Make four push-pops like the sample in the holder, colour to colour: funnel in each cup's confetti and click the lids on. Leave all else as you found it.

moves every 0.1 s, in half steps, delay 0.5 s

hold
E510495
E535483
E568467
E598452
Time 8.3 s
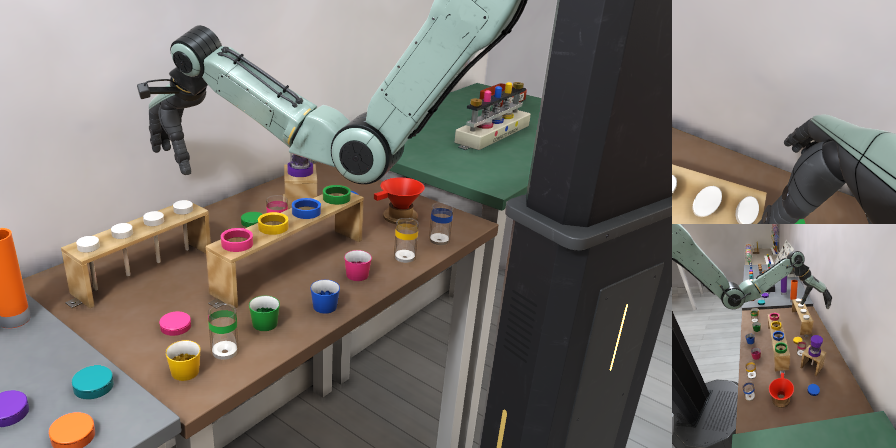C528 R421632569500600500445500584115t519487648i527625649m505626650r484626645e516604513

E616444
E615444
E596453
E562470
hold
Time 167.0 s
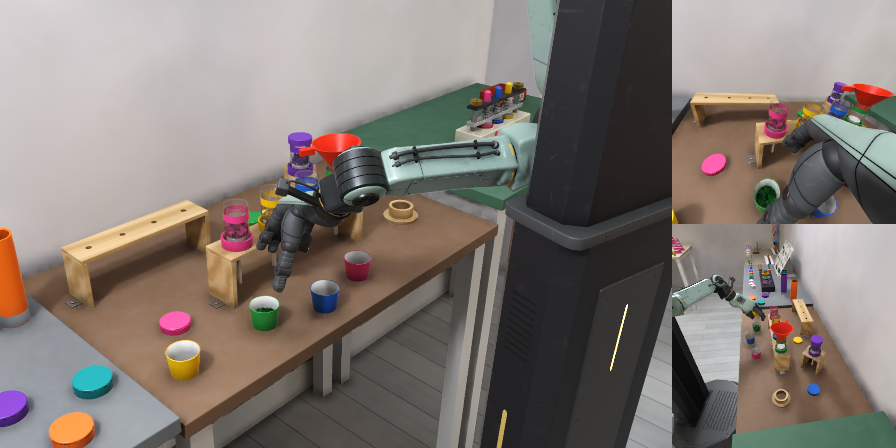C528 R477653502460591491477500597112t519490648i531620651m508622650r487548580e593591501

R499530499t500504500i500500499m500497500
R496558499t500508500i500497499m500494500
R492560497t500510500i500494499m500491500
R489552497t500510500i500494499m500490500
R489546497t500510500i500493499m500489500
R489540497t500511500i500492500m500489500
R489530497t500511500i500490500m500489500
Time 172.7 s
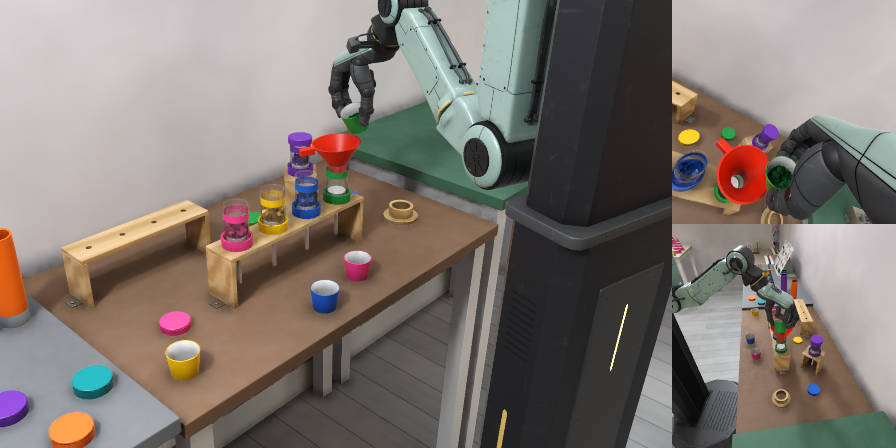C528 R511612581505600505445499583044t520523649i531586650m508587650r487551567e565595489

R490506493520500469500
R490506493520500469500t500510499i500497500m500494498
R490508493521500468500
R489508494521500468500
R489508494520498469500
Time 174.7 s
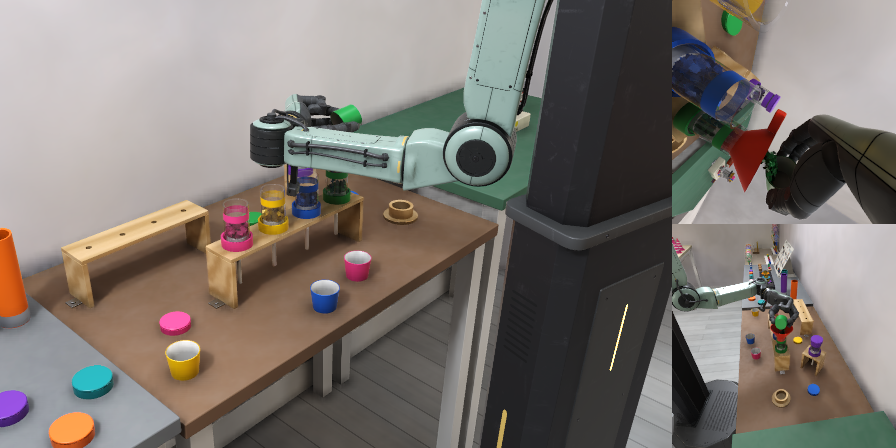C528 R504616577582506557443501582044t520524649i531586650m508587650r487551567e556595494

hold
hold
hold
hold
hold
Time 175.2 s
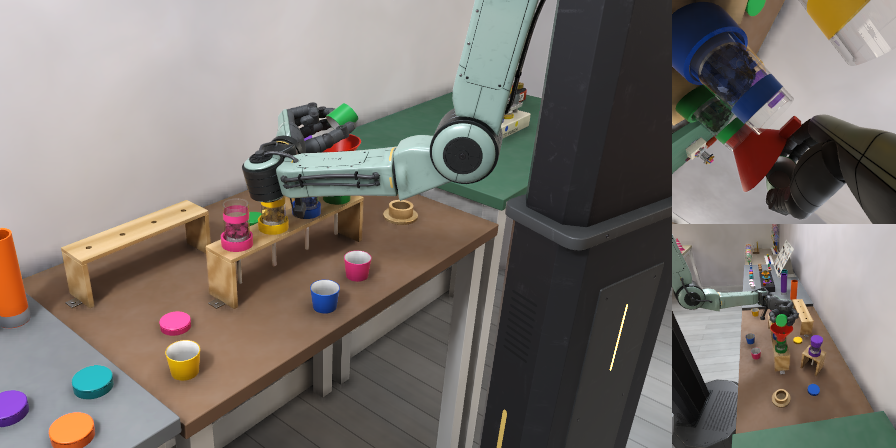C528 R503616576581483556443501582044t520524649i531586650m508587650r487551567e552595496

R501498501496500507500
R504496501490500515500
R506494503486500523500
R507494504483500525500
R508494506481500527500
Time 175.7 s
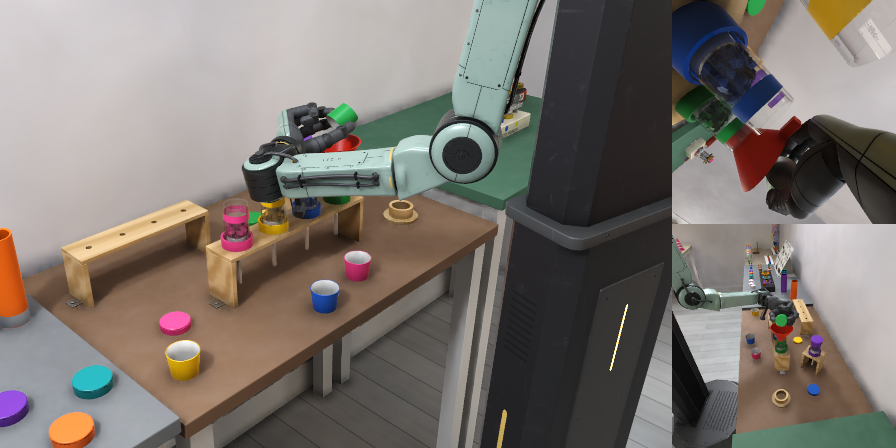C528 R503616576581483556443501582044t520524649i531586650m508587650r487551567e552595496

R507490504481500530500
R503480494484500530500
R497468483486502528500
R485468459484504530500
R475476438486506531500
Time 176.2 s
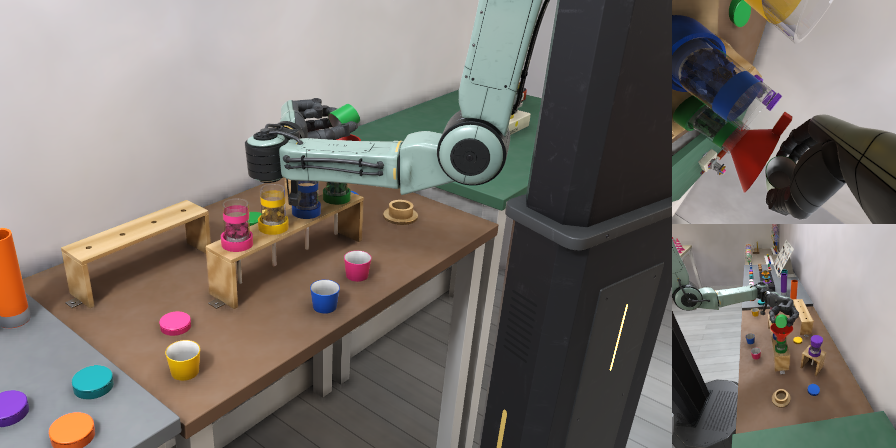C528 R504616577582502557443501582044t520524649i531586650m508587650r487551567e555595495

R469486429487506532500
R468496428487506532500
R469506426486508531500
R471512428484508532500
R471516428484508532500
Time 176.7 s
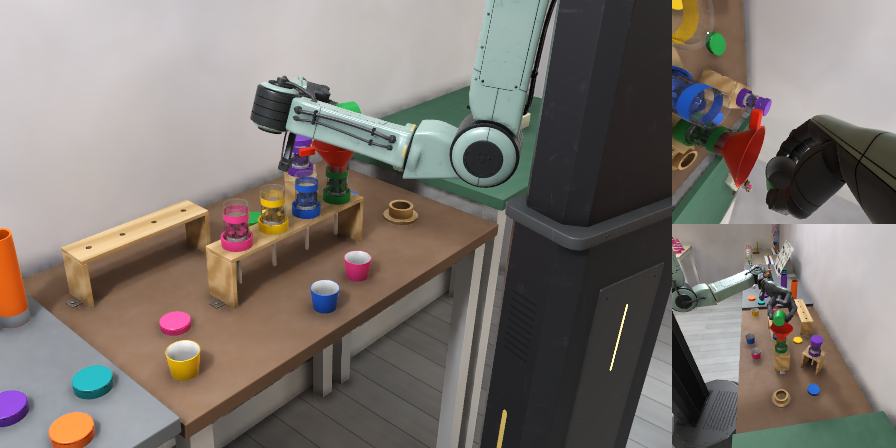C528 R503611572578535553444499583044t520524649i531586650m508587650r487551567e559595494

R472520429484506532500
R472526432484506532500
R474530433484508532500
R476534433484508532500
R476538436484506532500
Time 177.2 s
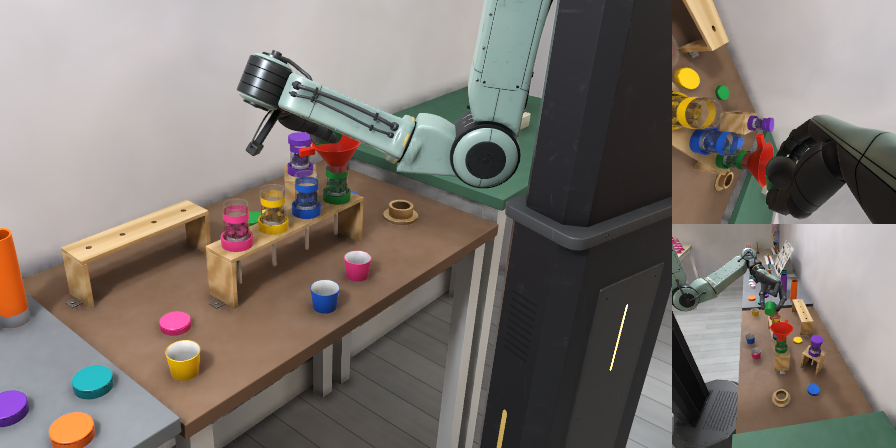C528 R494612552564564543450493586044t520524649i531586650m508587650r487551567e558595493

R476542439484506532500
R479546442484506532500
R482552445484506532500
R482558448484506535500
R485562450484506535500
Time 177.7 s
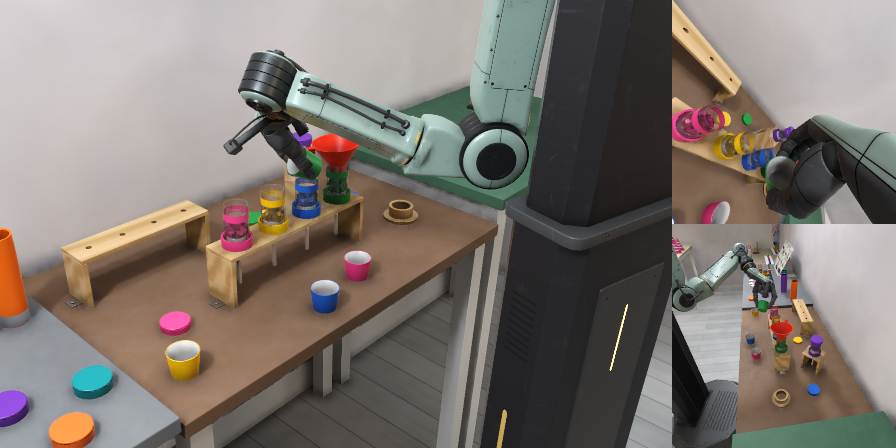C528 R486620532543586529457491590044t520524649i531586650m508587650r487551567e560595492

R486566455484506532500
R488570462484506532500
R490574467484506532500
R493578473486506534500
R496580479486504534500
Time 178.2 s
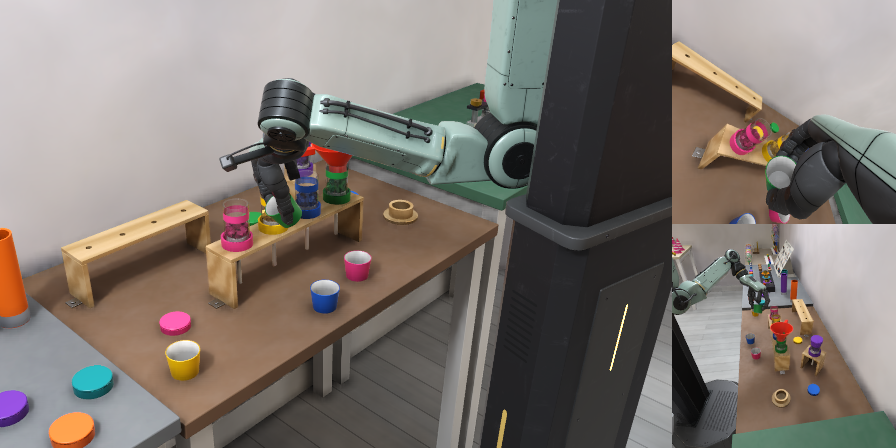C528 R479634515514598514465491593044t520524649i531586650m508587650r487551567e569595493

R500580486484504532500
R503576492486504531500
R504564496490504524500
R504550499493502516500
R503536500497502508500
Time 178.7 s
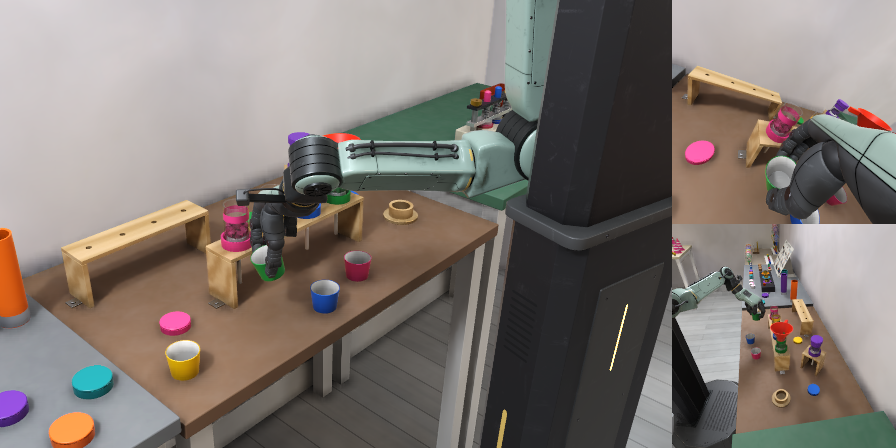C528 R474653504484599501473495596044t520524649i531586650m508587650r487551567e579594497

R501524501
R500512500
hold
hold
Rt500507499m500495498
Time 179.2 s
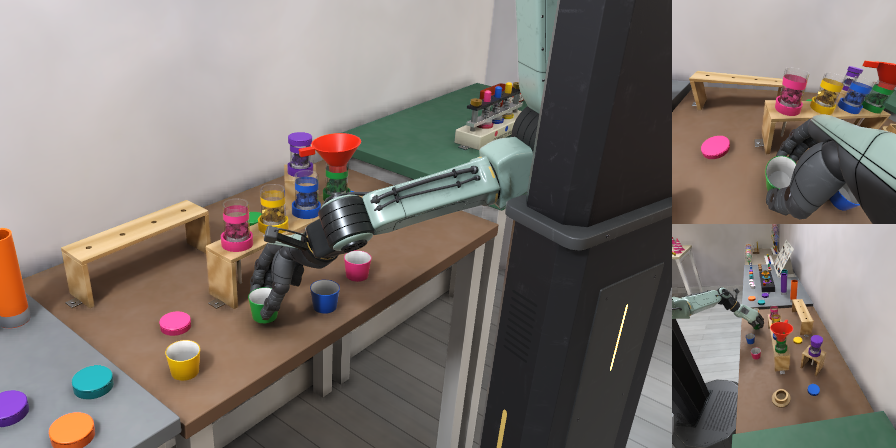C528 R473671501460591491476500597044t520524649i531586650m508587650r487551567e585593499

Rt500502500i500499500m500498500
Rt500499500i500501500m500501500
hold
Rt500499500i500501500m500501500
R500496500i500501500m500501500
R500478500t500497500i500503500m500503500
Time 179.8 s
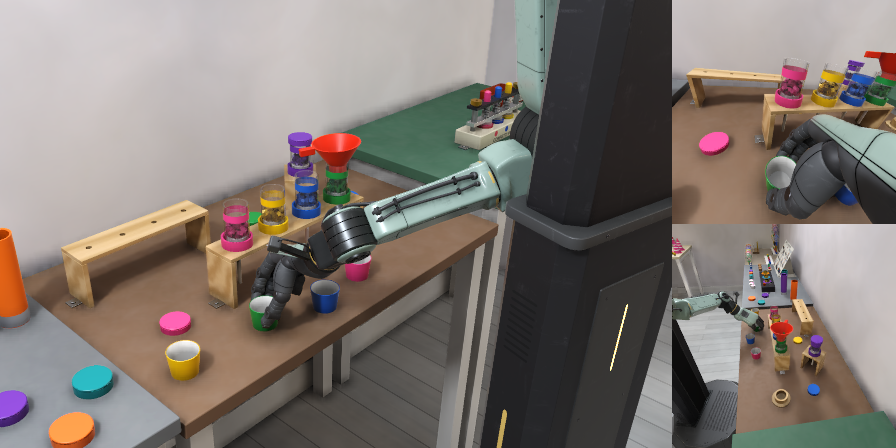C528 R473675501459591491477499597045t520523649i531587650m508587650r487551567e584593499

R500456500t500494500i500508500m500506500r500499504
R500428500t500492500i500510500m500509500r500499506
R500406500t500491500i500511500m500510500r500499507
R500396500t500490500i500510500m500511500r500499507
R499392501t500489500i500510500m500511500r500499506
R496392507500496497500t500489500i500510500m500511500r500499504
R494394514501494493500t500489500i500510500m500511500r500499502
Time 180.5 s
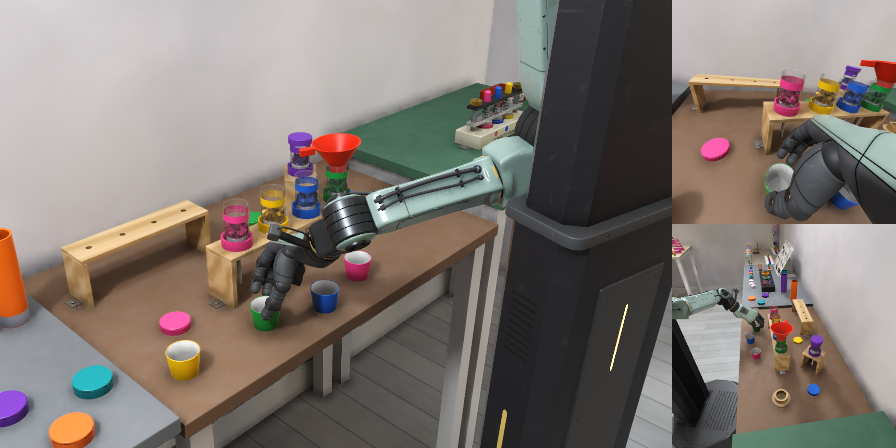C528 R473668501459591491477499597056t520518649i531593650m508593650r487551569e586593499

R491400537504492487500t500489500i499510500m500511500
R491412559506490486500t500490499i499510499m500510500r500500501
R491428573504490487500
R494440582506490486500
R499450585507492487500
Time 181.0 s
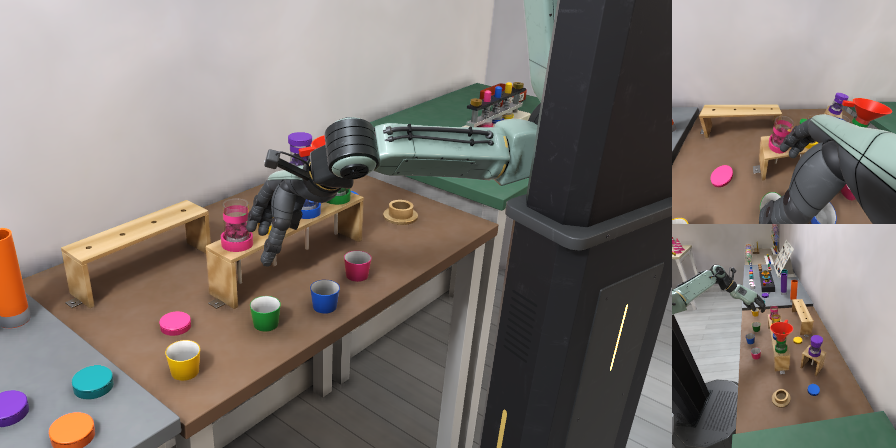C528 R473638502461591490475500597090t520501649i531610651m508610650r487549579e591591500

R506458586507492487500
R512464589507492487500
R516468591506492486500
R523472592506490486500
R532478595507490487500
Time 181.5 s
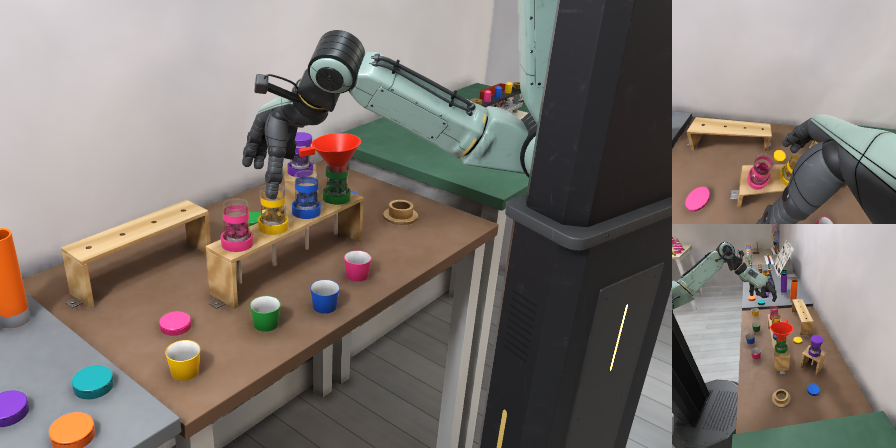C528 R472617520474596491466500594113t520490648i530622650m508622650r487549580e583594491

R542486596507490484500
R552494592507490484500
R560504587507490484500
R566518578507490484500
R566536564506490486500
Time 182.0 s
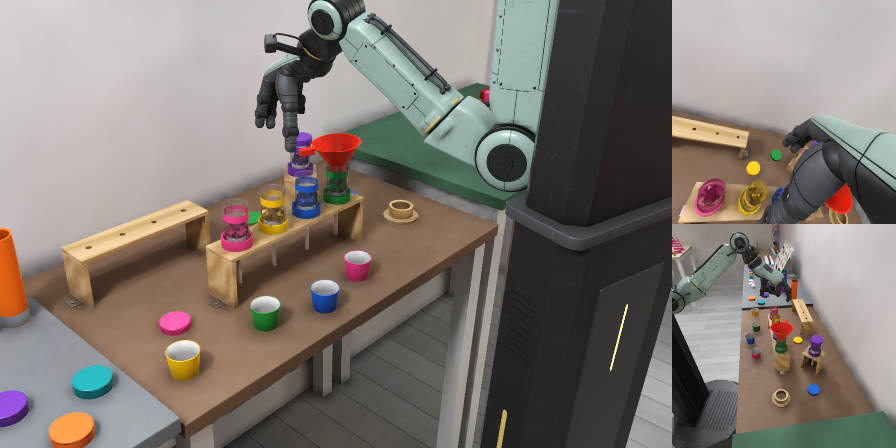C528 R477608546487599493458500591113t520490648i530622650m508622650r487549580e569595490

R555554544507492487500
R538562524506494489500
R521558507504496493500
R509548497
R506542494501500499500
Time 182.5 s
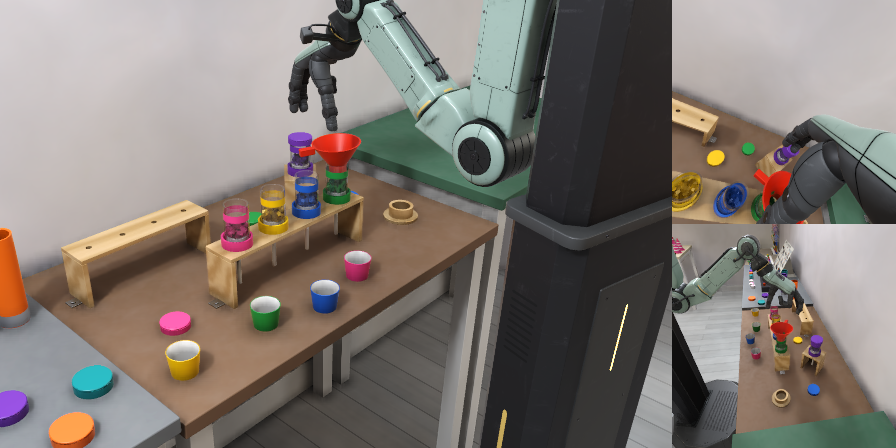C528 R494609570501600498448503586113t520490648i530622650m508622650r487549580e562595493

R504530496
R503516497
hold
hold
hold
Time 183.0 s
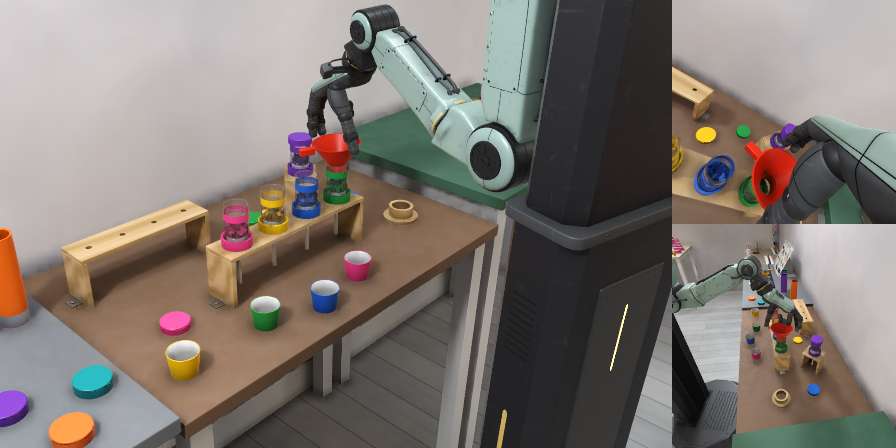C528 R502624575508600501445504583113t520490648i530622650m508622650r487549580e566595488

hold
Rt500505500i500496500m500498499
R500498500503500500500t500508500i500493500m500494499
Rt500510500i500491500m500492500
Rt500510500i501490500m500490500
Ri501495500m500490500
Rt500502500i500499500m500495500
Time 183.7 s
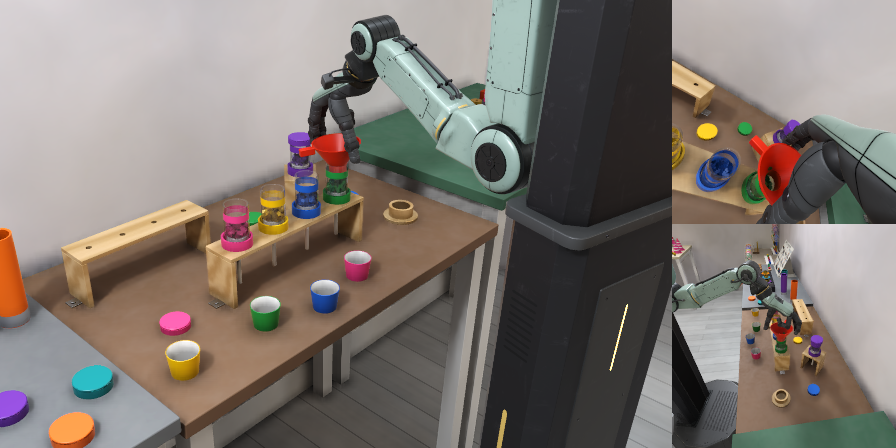C528 R502627575508600501445504583113t520490648i530622650m508622650r487549580e568595486

Rt500503500i500499500m500500501
R500498500t500508501i499496501m500499501r500500499
R499488501t500513501i500493501m500495500r500500496
R497476500t500515500i499491500m500493499
R497470500t500514500i499491500r500500496
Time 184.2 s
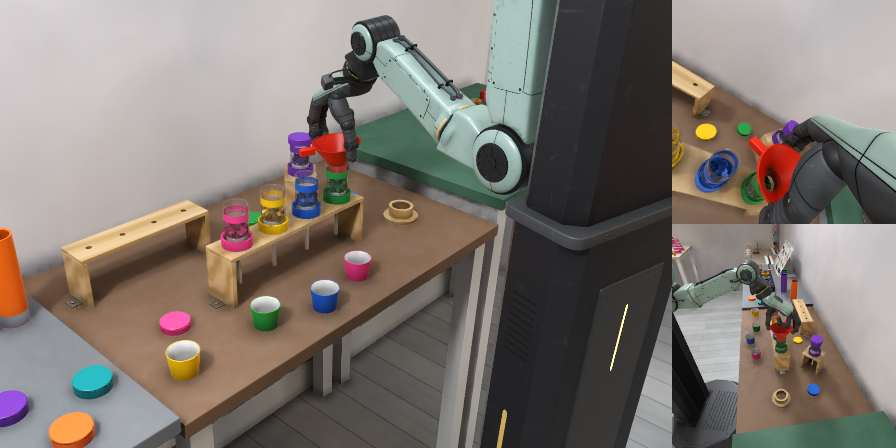C528 R502627575508600502445503583088t520502648i531610650m508609649r487549580e568595486

R499468501r500500497
R504464504500498500500r500500497
R515466513499496501500r500500497
R539490531499496501500r500501497
R563518550499494501500
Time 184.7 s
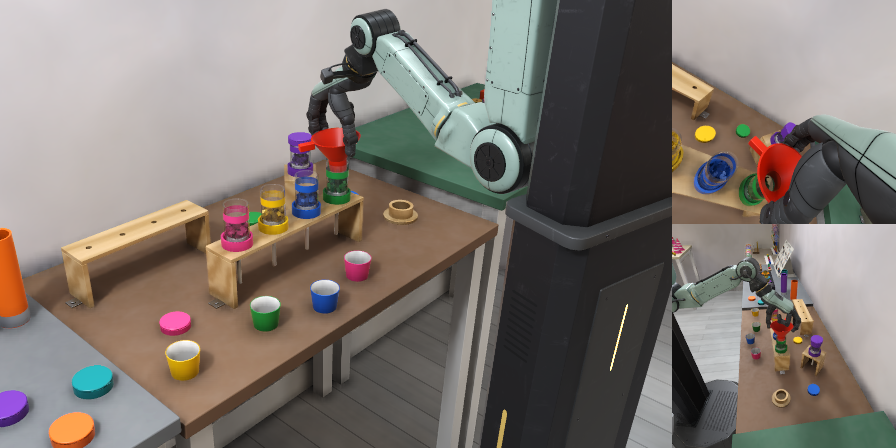C528 R502624575508600502445503583085t519505649i531609650m508608650r487549576e567595486

R570540557499492504500r500501497
R570556557499494504500
R569564556500494503500
R566568553500492503500t501513501r500501498
R563572550500492503500
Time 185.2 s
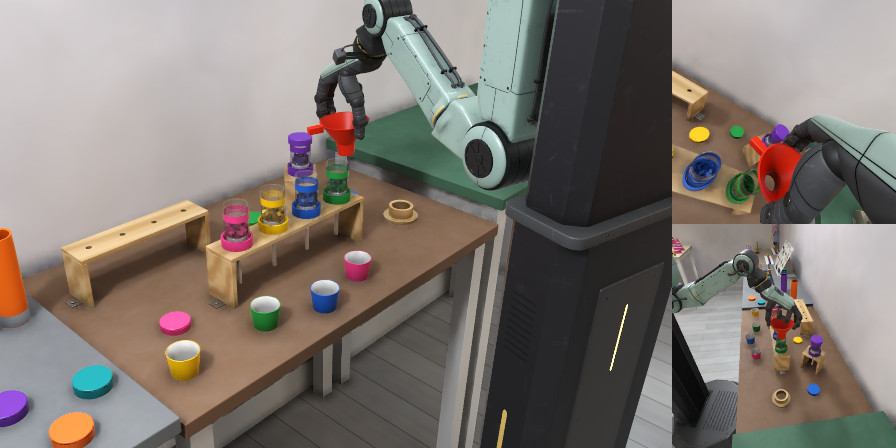C528 R508618580507600502443502582085t519505648i531609650m508608650r487549571e565595489

R560576550501494501500
R556578546501494501500
R549576539500492503500
R535562527
R518544516500498500500
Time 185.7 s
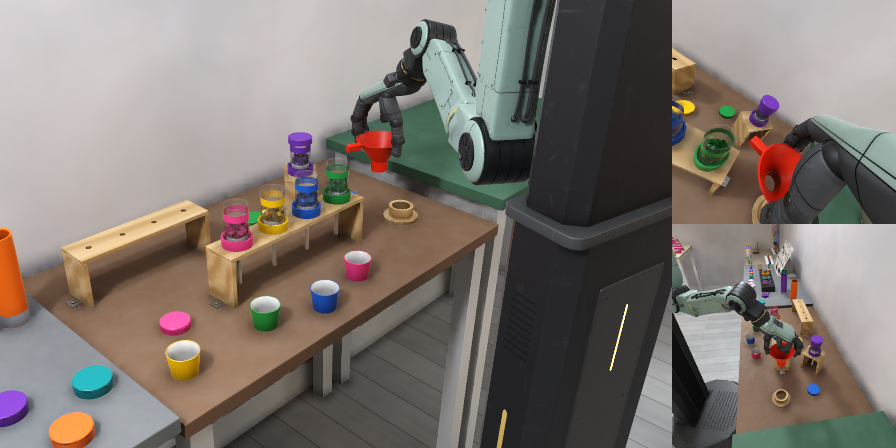C528 R527634595502600500436501577085t519504649i531609650m508608650r487551568e563595492

R506524506501498499500
hold
R500500497
hold
R500500500
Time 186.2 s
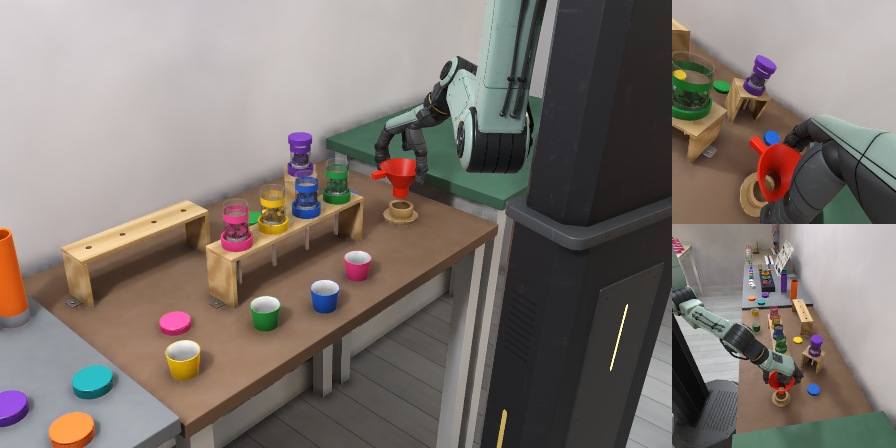C528 R540654606500600500432500573085t519504649i531609650m508608650r487551567e563595501

hold
hold
R501510501497500503500t501513500i500494501m499496500r500501500
R503518500496500504500t501511500i500495501m499497500
R503520500t501509500
R501522501t501507500i500495500m500497500
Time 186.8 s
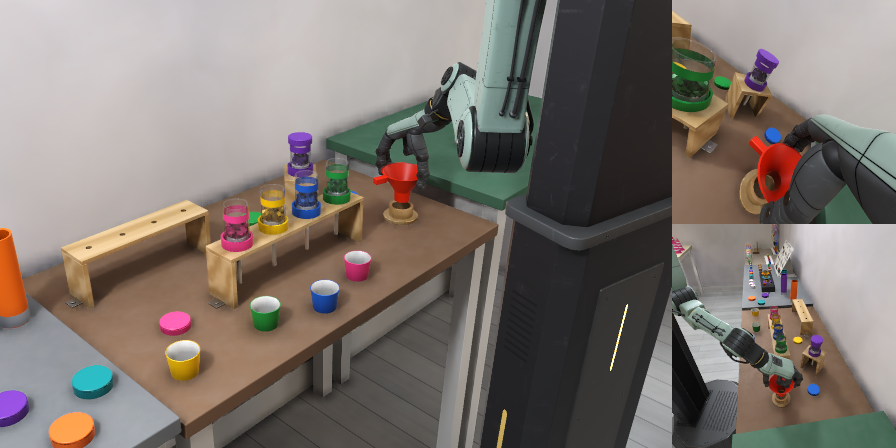C528 R541656606500600500431500573085t519504649i531609650m508608650r487551567e563595501

R500520500t501506500m500498500
R500520500r500500501
R500520500t500506501r500499501
R500516500r500499502
R500508500
